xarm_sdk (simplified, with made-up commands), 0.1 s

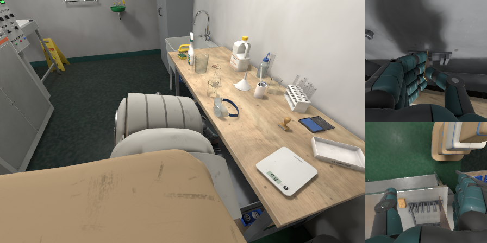R 289 -337 1108, 0 0 -100, 0 100 0, 156, tips 0 -96 181, 43 93 184, 14 93 184, -14 93 184, -43 93 184. L 289 714 819, 65 -21 -73, 15 98 -15, 0, tips 0 11 178, 43 -9 183, 14 -9 183, -14 -9 183, -43 -9 183. Camera 27 85 1561, 12 73 -67, 99 -16 0
right.set_servo_cartesian([289.0, -336.7, 1108.0, -179.9, -0.1, -180.0])
right.set_gripper_position(850)
right.move_thumb(0.0, -95.8, 180.6)
right.move_index(42.7, 92.8, 183.7)
right.move_middle(14.2, 92.8, 183.7)
right.move_ring(-14.2, 92.8, 183.7)
right.move_little(-42.7, 92.8, 183.7)
left.set_servo_cartesian([289.1, 714.3, 819.0, -168.5, 41.7, 179.0])
left.set_gripper_position(0)
left.move_thumb(0.0, 11.5, 178.2)
left.move_index(42.7, -9.3, 182.8)
left.move_middle(14.2, -9.4, 182.8)
left.move_ring(-14.2, -9.4, 182.8)
left.move_little(-42.7, -9.3, 182.8)

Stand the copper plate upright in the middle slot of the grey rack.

right.set_servo_cartesian([289.0, -336.7, 1108.1, -179.9, -0.2, -180.0])
left.set_servo_cartesian([289.1, 714.3, 818.6, -168.6, 41.7, 179.0])
left.set_gripper_position(1)
left.move_thumb(0.0, 13.9, 178.4)
left.move_index(42.7, -10.3, 182.8)
left.move_middle(14.2, -10.4, 182.8)
left.move_ring(-14.2, -10.4, 182.8)
left.move_little(-42.7, -10.3, 182.8)
